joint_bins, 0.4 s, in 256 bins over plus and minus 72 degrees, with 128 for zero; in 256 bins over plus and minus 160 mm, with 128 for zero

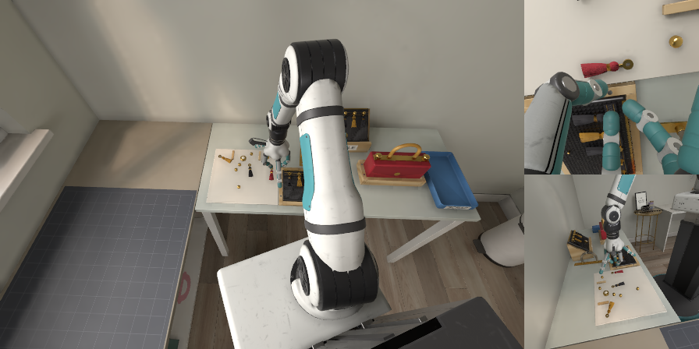R joints 11 48 102 0 30 74, 573 -103 79, -1 0 -100, 8 -100 0, 24, tips 0 -20 147, 112 -36 129, 12 16 147, -12 16 146, -110 -36 132. Torso joints 750. Camera 10 162 924, 52 -19 -83, -34 -94 0

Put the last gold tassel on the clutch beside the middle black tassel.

111 139 105 127 140 115 39 128 128 128 128 128 128 128 128 128 128 128 128 128 128 128 128
